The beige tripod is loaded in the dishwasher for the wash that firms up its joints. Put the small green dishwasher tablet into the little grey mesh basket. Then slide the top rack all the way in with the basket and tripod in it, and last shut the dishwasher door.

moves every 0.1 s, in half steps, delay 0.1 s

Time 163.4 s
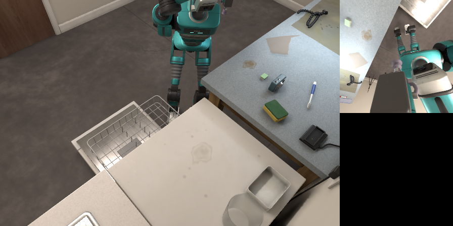C554 R568667507500600500400500505040e506655506

hold
R507508495499500496500
R518520489498500490500
R531536479499500484500
R544550473498500478500
R555560465498500474500
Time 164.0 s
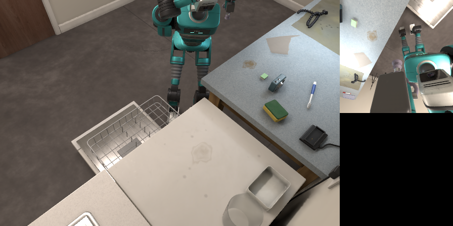C554 R573673504509600499401509505040e506658503

R561564462497500470500
R561568462497500468500
R561570462497500468500
R563568462497500468500
R563568462497500468500
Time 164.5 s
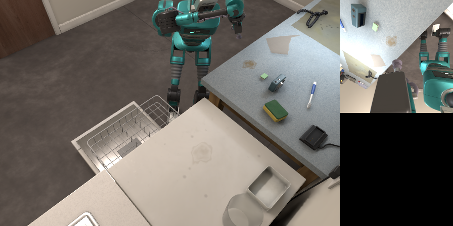C554 R589691493536593497407536504040e506670494

R563568462497500468500e504556473
R563570462497500466500e508556476
R563570464497500466500
R563570465497500468500
R562564468495500470500
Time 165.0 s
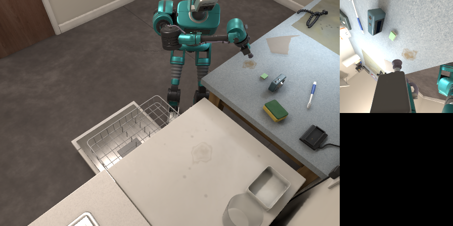C554 R607710483562578494422562503040e509686486

R558558472496500472500
R548548482498500478500
R535532490499502484500
R519518495498502490500
R508508497
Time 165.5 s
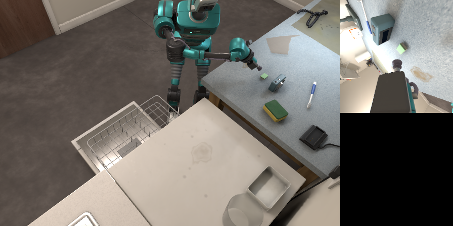C554 R620723478576564492436577502040e515701484

hold
R500500500
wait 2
R512506500
R526514498
R538524496
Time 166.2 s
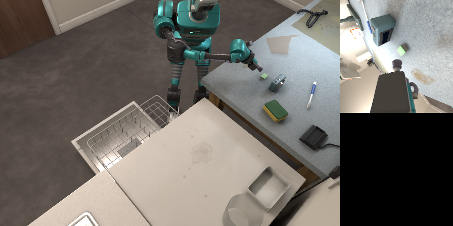C554 R621724477577563492437577502040e516703484

R542528497
R536530498500500502500
R526530498
R516524499
R510518500
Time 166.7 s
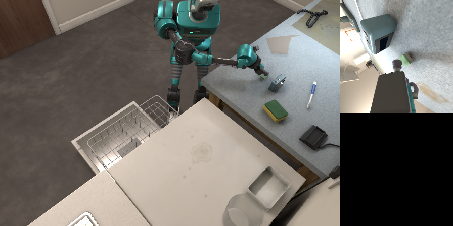C554 R631732476576564493436577502040e526708487

R504512499
R500508500
R496506499500500502500
R492506499501500506500
R488506500500500510500
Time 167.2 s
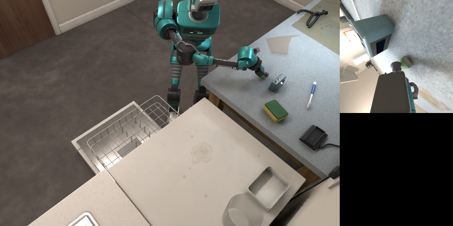C554 R631734477576564493435576502040e527709488

R480506501501500516500
R472506501503500520500
R470508501504500522500
R468508503502500524500
R468508503502500524500
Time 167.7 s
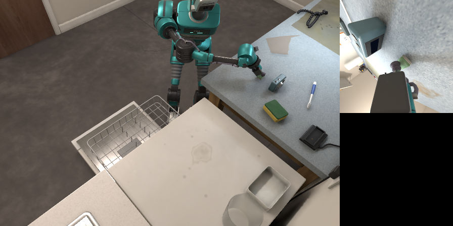C554 R626734477566575494425566503040e526704488

R468506501502500524500
R468506501502500524500
R466506503502500524500
R466508503502500524500
R466506501504500524500
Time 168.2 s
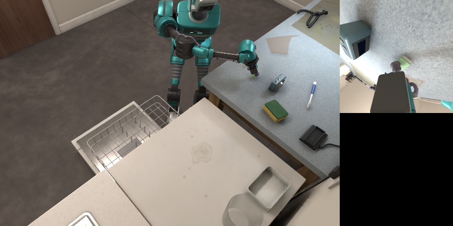C554 R618734478548587495413549503040e526699488

R468506501504500524500
R468506503502500524500
R468506503502500524500
R470508503502500522500
R472506502501500520500
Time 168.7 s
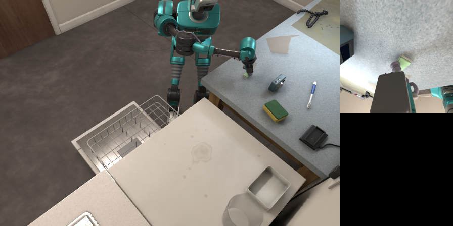C554 R609735479529596497404529504040e526695489

R478504502503500516500
R484502501502500512500
R490488500
R492468501501500504500
R484452503499500508500
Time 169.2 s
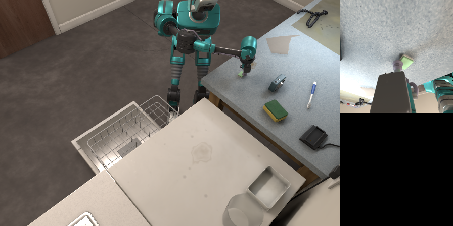C554 R604734479516599498401517504040e527693490

R476444504500500514500
R478452502502502514500
R484468501502500512500
R490482502
hold
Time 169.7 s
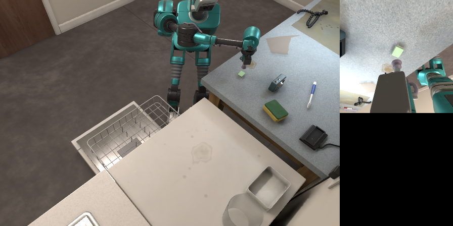C554 R599722480507600499400507505040e528686492

hold
hold
hold
R502516500500500500460
R504532499
R504542499
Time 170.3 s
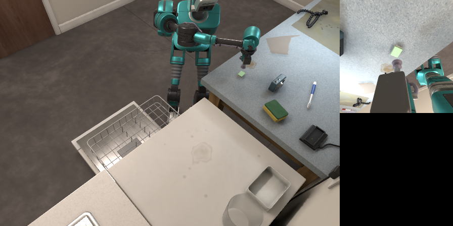C554 R599724480506600499400506505040e528686492

R502546500
R502540500
R502530500
R500522500
R500516500
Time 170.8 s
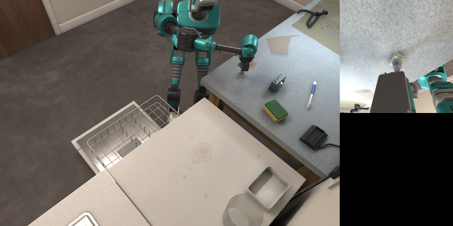C554 R600734480506600499400506505000e528691491

R500512498
hold
hold
hold
hold
R492488499499500494500e485484496
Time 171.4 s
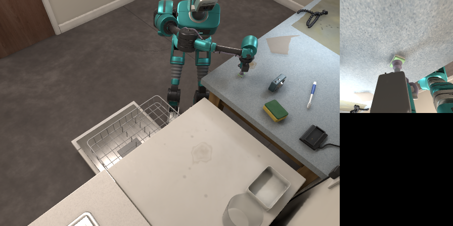C554 R600735480505600499400506505000e528692490

R484466499498502490500
R461448496498506488500
R441444495500512488500
R419460491501522494500
R407482489502530502500
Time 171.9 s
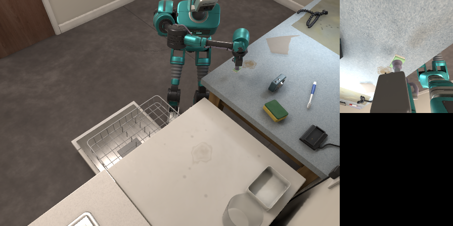C554 R589724479515599497402515512000e516686488

R403496487505534505500
R402504485505538505500
R400508486505538505500
R400508486505536505500
R402508485505536503500e415500514
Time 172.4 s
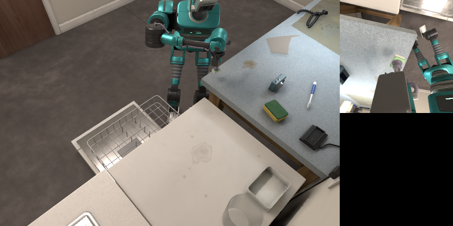C554 R562724476510599496411511544000e491684487

R402510485505536503500e416500520
R403514487503536506500e421504523
R405522487503536506500e425512524
R409530486505536505500e429516526
R411540488505536503500e435522527
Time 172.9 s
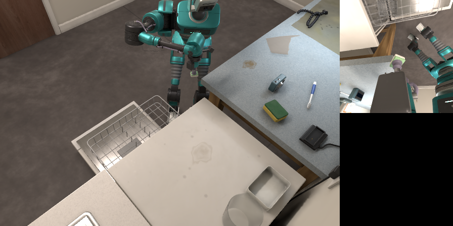C554 R535728472506600496431507572000e468685492

R417550489503536504500e440524528
R421556488503536506500e446526527
R425558490503534504500e454528526
R432556491503532504500
R444546493503528504500
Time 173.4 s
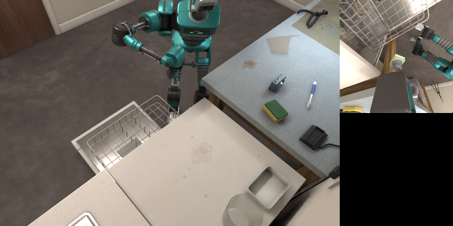C554 R513743469502600498459502591000e451692500

R461534494502520502500
R479518497
R494504499500502500500
hold
hold
hold
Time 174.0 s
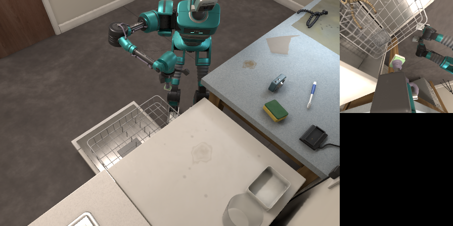C554 R506749468500600500470500596000e446696504

R500502500
R500510500e501522496
R500522500e497544494
R500530500e497554492
R500538500e497558492
R500546500500500502500e497564492
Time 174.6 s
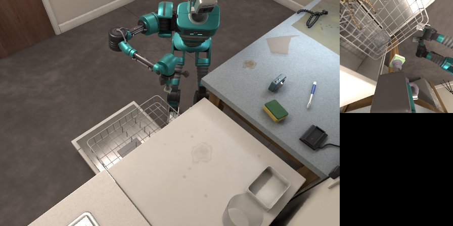C554 R506754468501600500470500595000e445704503

R500550500e499568492
R500540500500500500500e497552494
R500538500e497548494
R500542500e497558494
R500542500e497556494
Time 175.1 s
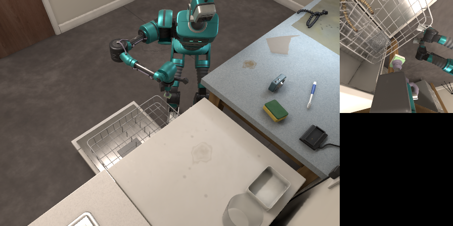C554 R506766468500600500470500595000e444721501

R500540500e499552494
R500534500e499546494
R500534498e499544492
R500540498e499550492
R500544500e499556492
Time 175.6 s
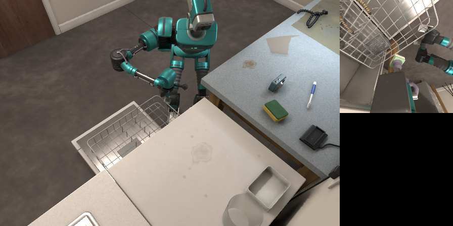C554 R506777468500600500470500595000e444735499

R500544500e499556492
R500538500e499552492
R500534500e499550492
R500536500e498550490
R500542500e498554490
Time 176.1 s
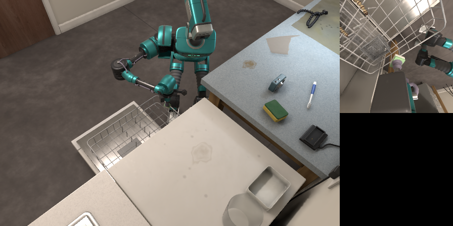C554 R506788468500600500470500596000e443750497

R500540500e498556490
R502536500e500554490
R500534500e500550490
R500536500e498552490
R500536500e500556488
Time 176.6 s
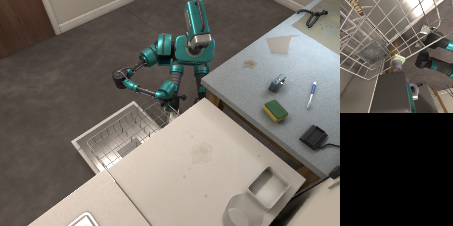C554 R506799468500600500470500595000e442765495

R500530502e500556486
R500518502e502546488
R500508500e503530493
Re502514498
R500502500
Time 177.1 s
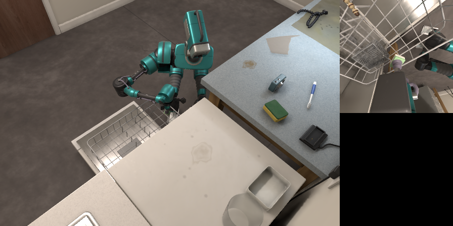C554 R506805468500600500470500595000e443777492

hold
hold
hold
R510508486495500497500e504494497
R520516471493500495500e509490491
R531524456491500491500e516500485
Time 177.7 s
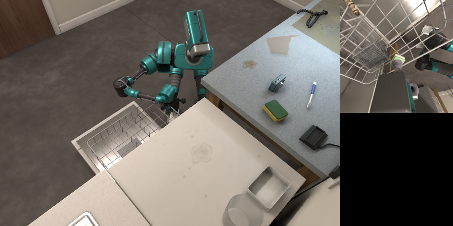C554 R507806467501600499470501595000e443777491

R539532443488500488500
R548538432484500486500
R551544427481500485500
R546556436484500486500
R536568450488500490500
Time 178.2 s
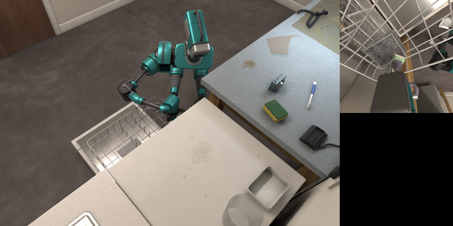C554 R518815451511599487471515595000e450781486

R523570468493500493500
R510562486
R503546495
R502532500
R500524500
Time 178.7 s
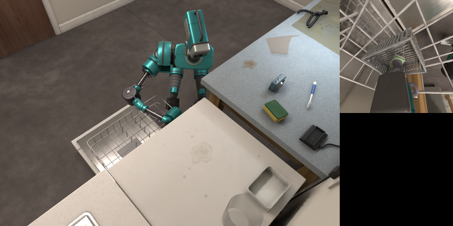C554 R524831443516597482472522593000e455789485

R500518500
R500512500
R500504500
hold
hold
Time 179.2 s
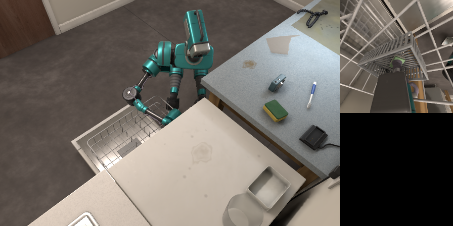C554 R524835443516597482472522593000e455791486

hold
R500504500500500500530
hold
hold
hold
hold
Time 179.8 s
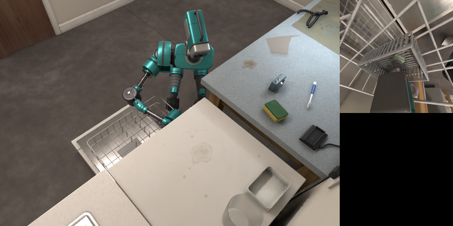C554 R524835443516597482472522593040e455791486

hold
R498488500
R498470502
R493448507
R482428513
R464426526495502495500
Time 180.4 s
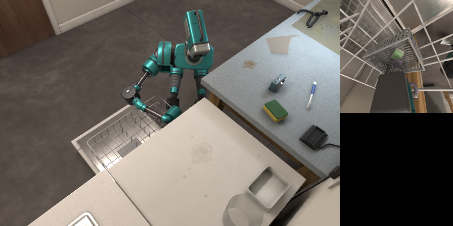C554 R522827444516597482472522593040e454789485

R441442546490502489500
R424456559488502488500
R419466562488502486500
R415472562488502486500
R411478563488502486500
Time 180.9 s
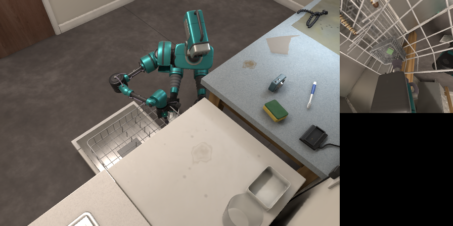C554 R504813458526592471477535591040e435782503

R408482559488502486500
R407488553488502486500
R405494552489500484500
R403498550487500484500e508414649
R400498545486502486500e523430632
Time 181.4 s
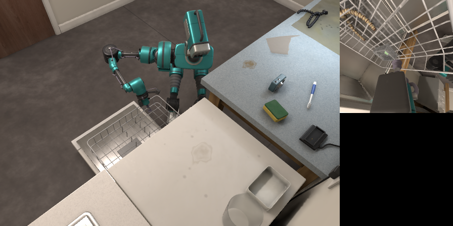C554 R479809474538584460484548586040e421765545

R398498543486504486500e531458617
R396500545486504486500e535488602
R398502547486502486500e533514590
R413518540488502486500
R438542528488500488500
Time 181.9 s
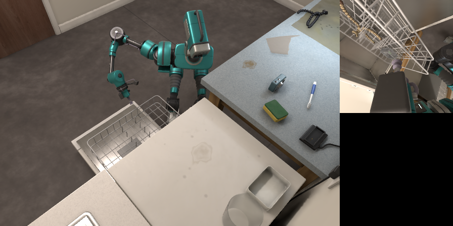C554 R451809487547571448495561579040e429756577

R469556511491500491500
R502554489493500493500
R525540470
R538520457
R547506450500502500500
